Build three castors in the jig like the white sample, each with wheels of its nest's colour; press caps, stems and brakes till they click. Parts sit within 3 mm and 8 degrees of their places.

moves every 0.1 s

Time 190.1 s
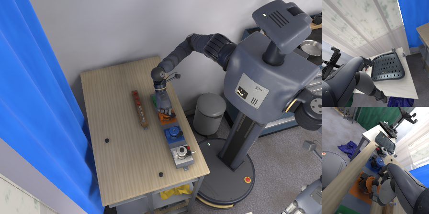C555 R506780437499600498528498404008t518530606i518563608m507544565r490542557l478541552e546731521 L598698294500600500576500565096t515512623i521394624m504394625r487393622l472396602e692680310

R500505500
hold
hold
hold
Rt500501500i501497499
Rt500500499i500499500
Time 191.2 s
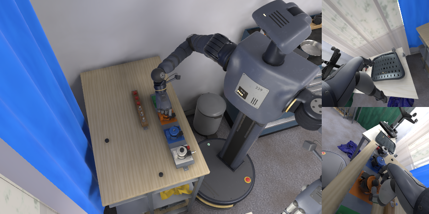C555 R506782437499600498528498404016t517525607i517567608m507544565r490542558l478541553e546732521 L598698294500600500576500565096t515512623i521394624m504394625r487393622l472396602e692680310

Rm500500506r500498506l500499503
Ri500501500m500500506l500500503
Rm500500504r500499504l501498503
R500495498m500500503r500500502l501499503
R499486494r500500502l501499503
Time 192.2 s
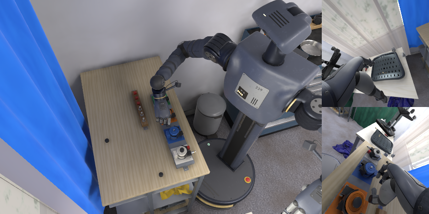C555 R504777418499600500524500403019t516523606i517570607m507544574r490540566l479539560e532738510 L598698294500600500576500565096t515512623i521394624m504394625r487393622l472396602e692680310

R495508447499503500500e480527455
R495508447499503500500e484526452
R495508448500503500500e488524450
R495508448500503500500
R495508448500503500500
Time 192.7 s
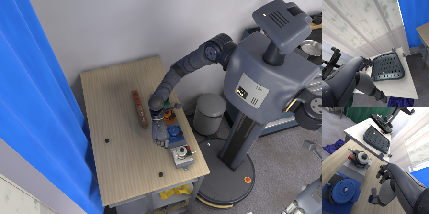C555 R501782390500600500518500402019t516523606i517570607m507544574r490540566l479539560e523751484 L598698294500600500576500565096t515512623i521394624m504394625r487393622l472396602e692680310

R495508448500503500500
R495508448500504500500
R495509450499504501500
R495511453499503501500
R496512461500502500500
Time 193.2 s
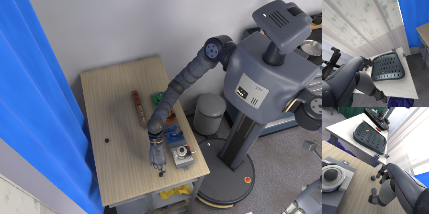C555 R498786365500600501513501401019t516523606i517570607m507544574r490540566l479539560e520755458 L598698294500600500576500565096t515512623i521394624m504394625r487393622l472396602e692680310

R498511473
R499508486
R499504496
hold
R500500501
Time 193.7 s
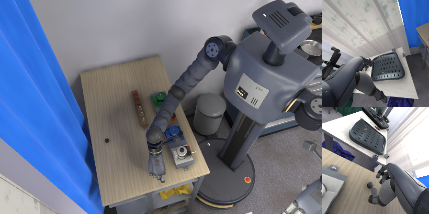C555 R497790355500600501512501401019t516523606i517570607m507544574r490540566l479539560e520755451 L598698294500600500576500565096t515512623i521394624m504394625r487393622l472396602e692680310

hold
R500505500499501500500
R499514502
R499519503
R499519502
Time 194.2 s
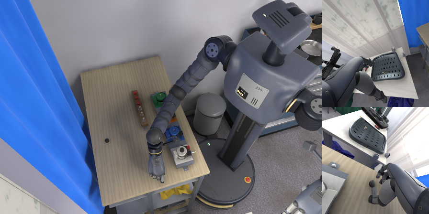C555 R497794355500600500511500401019t516523606i517570607m507544574r490540566l479539560e522756452 L599698294500600500576500565096t515512623i521394624m504394625r487393622l472396602e692680310

R500514500
R500507500
hold
hold
hold
Rt501505500i500495500
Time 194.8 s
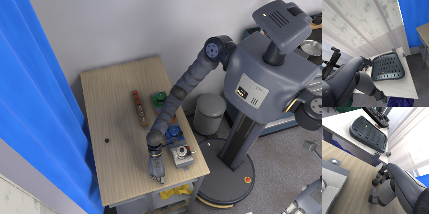C555 R497799356500600500511500401019t516523606i517570607m507544574r490540566l479539560e522757452 L598698294500600500576500565096t515512623i521394624m504394625r487393622l472396602e692680310

hold
hold
Rt500502500i500495500
hold
Rt500502500i500495500
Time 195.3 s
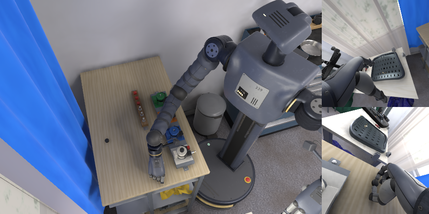C555 R497799356500600500511500401010t517528607i518563608m507544574r490540566l479539560e522757452 L598698294500600500576500565096t515512623i521394624m504394625r487393622l472396602e692680310

Rt500499500i500499500
Rt500501499i500498499m500500499r500500499l500500499
Rt500503498i500497498m500500497r500500497l500500497
hold
R501495502t501504499i501496499m500500497r500500497l501500497
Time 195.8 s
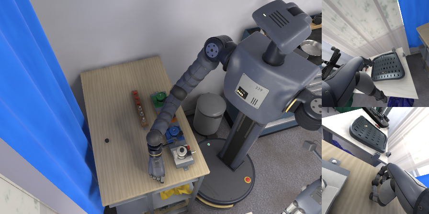C555 R497799356500600500511500401008t517530606i518562607m507544572r490540564l479539557e522756452 L598698294500600500576500565096t515512623i521394624m504394625r487393622l472396602e692680310

R502486505m500500497r500500497l501501498
R505478514500498500500m500500497l501501498
R509476528500497500500m500500497r500500497l500500498e501500526
R513478540500496500500i500495498m500500497l500500498
R515481545500495500500
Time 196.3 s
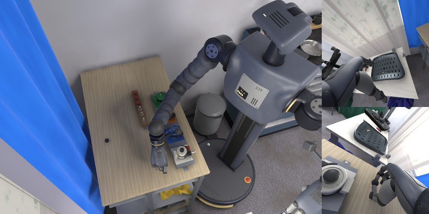C555 R501789367500600500514500401008t518530606i518562608m507544567r490540560l479540554e522756462 L598698294500600500576500565096t515512623i521394624m504394625r487393622l472396602e692680310

R515482547500495500500t499502499m500500497r500501498l500501498
R515484547500495499500
R516485547500495499500
R516485547500495499500r500501499e508486546
R515486546501496500500
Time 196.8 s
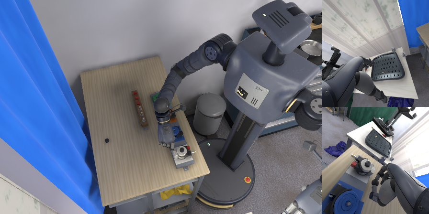C555 R508781389500600499522499403008t517530607i518562608m507544564r490541558l478541552e525751488 L598698294500600500576500565096t515512623i521394624m504394625r487393622l472396602e692680310

R515489545501496500500
R512493537501496499500
R508499525
R504502514
R502502506500500500500
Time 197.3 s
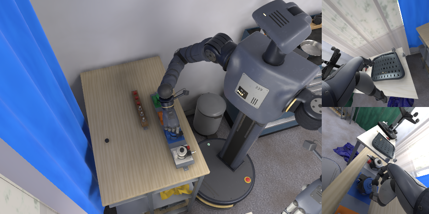C555 R515777408500600500528500404008t517530607i518562608m507544564r490542557l478541552e529742505 L598698294500600500576500565096t515512623i521394624m504394625r487393622l472396602e692680310

hold
hold
hold
hold
R500503500502500500500
R500506500504500500500
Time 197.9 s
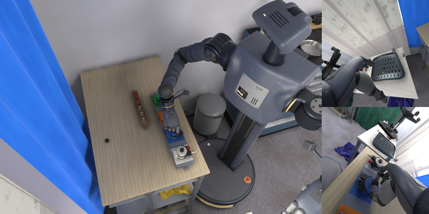C555 R515778409500600501528501404008t517530607i518562608m507544564r490542557l478541552e529742505 L598698294500600500576500565096t515512623i521394624m504394625r487393622l472396602e692680310

R499507500
R500506499502500499500
R500507500
R500507500
hold
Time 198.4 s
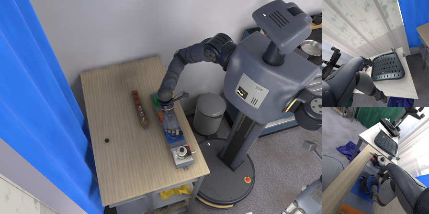C555 R515781409501600504528504404008t517530607i518562608m507544564r490542557l478541552e529743503 L598698294500600500576500565096t515512623i521394624m504394625r487393622l472396602e692680310

R500501500
hold
hold
Rt500501499i500498499
Rt499500500i500499500
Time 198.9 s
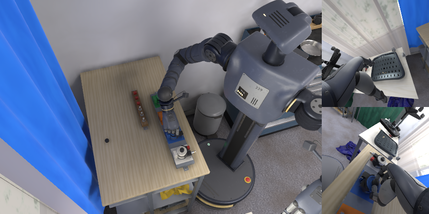C555 R515782409501600504528504404008t517530607i518563608m507544564r490542557l478541552e529743503 L598698294500600500576500565096t515512623i521394624m504394625r487393622l472396602e692680310

Rt500498500i500501500
Rt500497500i500503500
Rt500496501i500504500
Rt499494500i499507499m500500503r500500502l500500502
Rm500500506r500498503
